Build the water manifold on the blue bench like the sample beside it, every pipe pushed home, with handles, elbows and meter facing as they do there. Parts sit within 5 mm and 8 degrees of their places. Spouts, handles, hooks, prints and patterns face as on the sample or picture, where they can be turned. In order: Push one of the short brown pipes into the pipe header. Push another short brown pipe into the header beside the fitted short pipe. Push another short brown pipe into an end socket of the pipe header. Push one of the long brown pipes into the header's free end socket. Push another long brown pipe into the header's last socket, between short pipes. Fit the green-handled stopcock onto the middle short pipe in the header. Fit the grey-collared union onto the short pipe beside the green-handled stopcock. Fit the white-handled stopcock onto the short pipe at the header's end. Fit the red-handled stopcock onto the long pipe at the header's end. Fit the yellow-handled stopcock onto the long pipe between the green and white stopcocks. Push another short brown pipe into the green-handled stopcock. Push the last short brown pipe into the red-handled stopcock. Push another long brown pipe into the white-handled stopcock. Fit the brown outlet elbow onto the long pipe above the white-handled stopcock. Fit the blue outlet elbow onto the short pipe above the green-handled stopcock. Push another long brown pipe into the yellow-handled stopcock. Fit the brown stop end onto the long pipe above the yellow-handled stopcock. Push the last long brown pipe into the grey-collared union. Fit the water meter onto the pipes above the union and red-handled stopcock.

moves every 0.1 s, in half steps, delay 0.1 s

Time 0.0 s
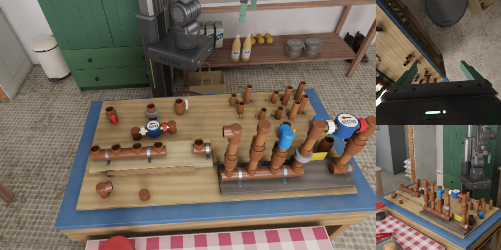C549 R555617493500600500548500588110e499535562

hold
R501494502
R501482502e500482500
R500466500e500464500
R498454501e500456500
R498448501e499458502
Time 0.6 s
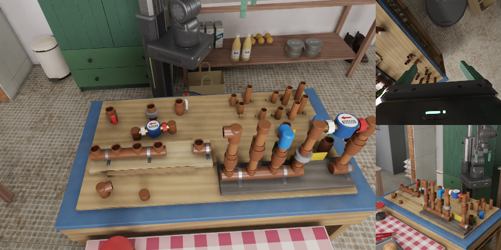C549 R555613493500600500548500588110e498532562

R501452502e498460501
R501458502e500460500
R500462500e500460500
R498470501e501460498
Re503472497
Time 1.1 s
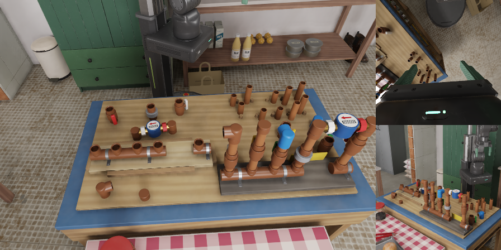C549 R555600493500600500548500588110e498520562

hold
hold
hold
hold
hold
B501499495
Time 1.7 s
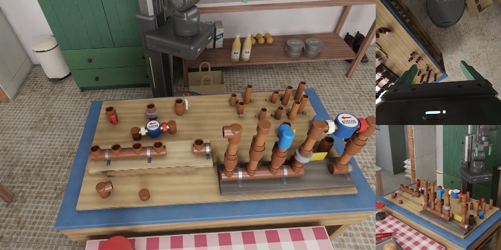C549 R555599493500600500548500588110e499517562

B504498486
R500498500 B507497474
B509495463
B512493454
B514492446
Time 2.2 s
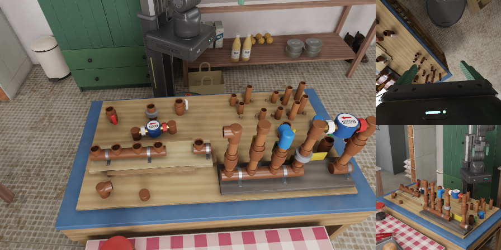C549 R551599485500600500554500584110e499517558

B516491438
B517490432
R500500500 B518489427
B519489424
B519489422
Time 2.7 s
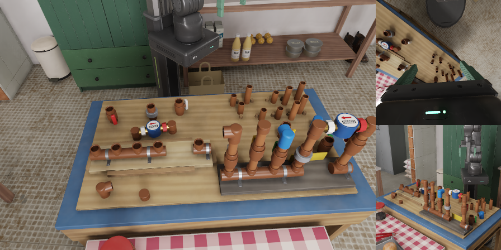C549 R532599462500600500573500568110e500517545

B519489423
B519489425
B518489428
B517490433
B515491440
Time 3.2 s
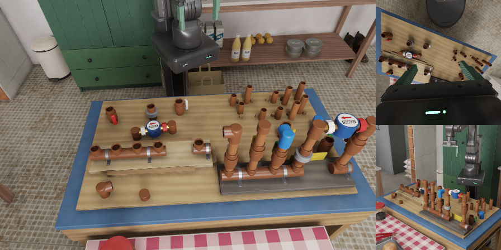C549 R503599441500600500590500544110e496517530

B513492448
B511494456
B509496466
B506497476
B503498488
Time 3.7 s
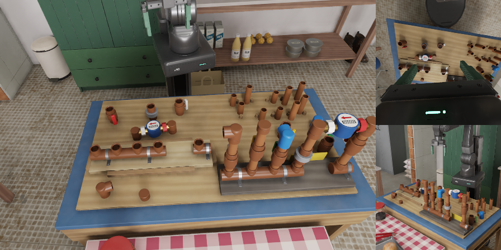C549 R483599432500600500596500528110e492517521

hold
hold
hold
hold
hold
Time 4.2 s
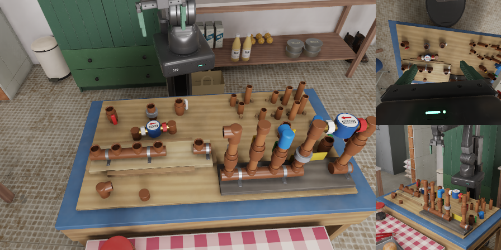C549 R479599431500600500597500525110e491517520

R509508504500498500500
R522520504500494500500
R541538507500490500500
R559556510500484500460
R575570514500480500460
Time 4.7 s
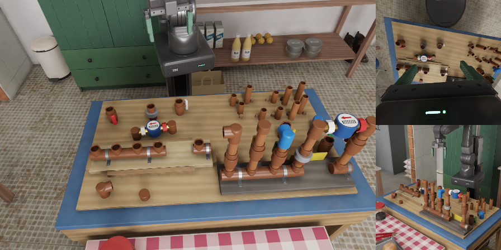C549 R486605432500600500595500530110e491517520

R583578516500478500460
R588582517499476498460
R590584516499476498467
R589584514499476498500
R589584514499476498500
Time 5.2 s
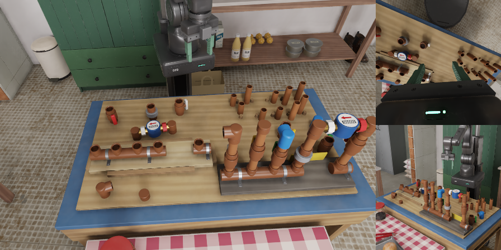C549 R509628436500600500586500550070e495518513

R588586517500478500500
R586586517500478500500
R583588514499478498500
R574590512499480498500
R561586510499484498500
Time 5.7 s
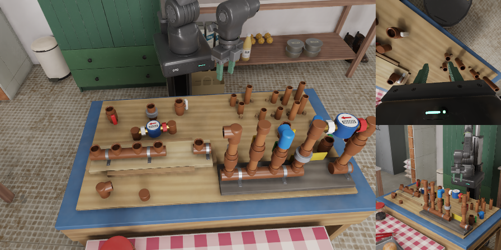C549 R532652440499600500574500568049e510522498

R546580508499488498500
R528568504499492498500
R513554502499496498500
R505536503
R501520502
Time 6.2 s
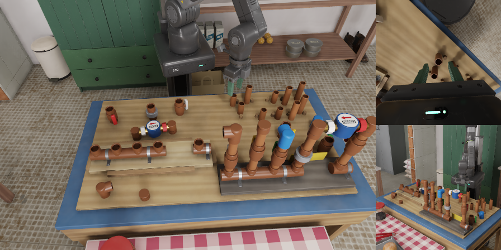C549 R542670442500600500568500573049e526531485

R498508501
R498502501
hold
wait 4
R499496502
hold
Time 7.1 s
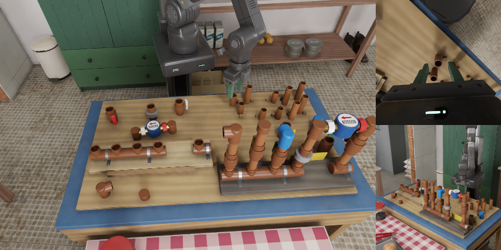C549 R542673442500600500568500573049e527533483

hold
R498500501
hold
R498500501
R498510501
R498524501
R498538501
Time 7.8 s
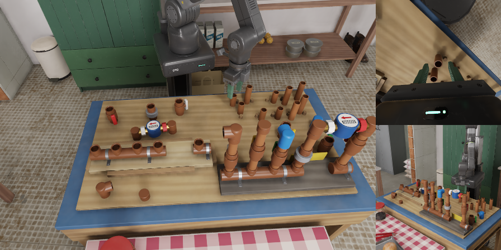C549 R542674442500600500568500573049e528533483

R500544500
R498534501
R498518501
R498506501
hold
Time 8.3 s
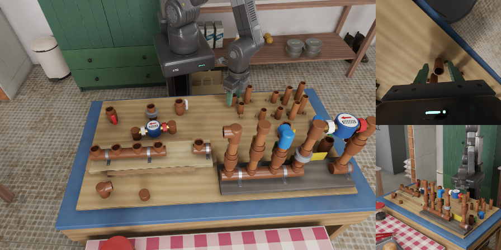C549 R542683441500600500568500573049e533539477

R499500502
R499500502500498500460
R499498502500498500460
R498498501500500500460
hold
R498500501500500500460
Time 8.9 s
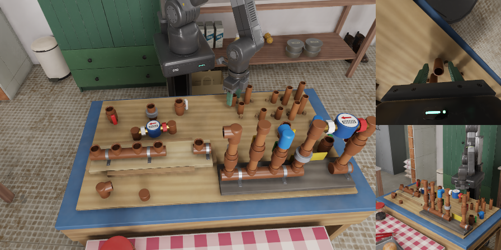C549 R542683441500600500567500574049e533539476

hold
R499498502
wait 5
R498486501
R498470501
R490456493498504501500
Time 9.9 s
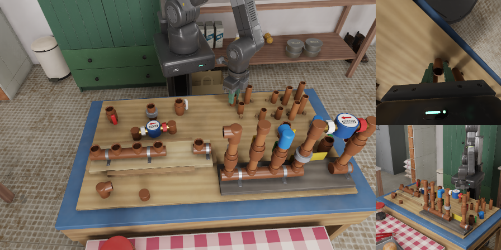C549 R542682441500600500567500574023e533538477

R476450482500508500500
R453452459500514500500
R429458441500520500500
R415464426500526500500
R409470422500528500500
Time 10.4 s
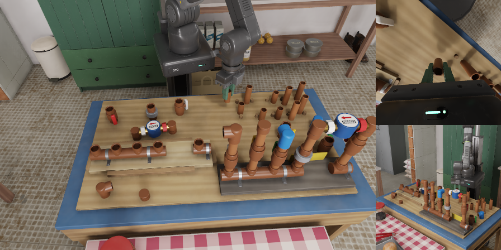C549 R532670433500600500575500566023e521532480

R409472420499528502500
R407472420499528502500
R407472420500530500500
R409472420500530500500
R409472420499528502500
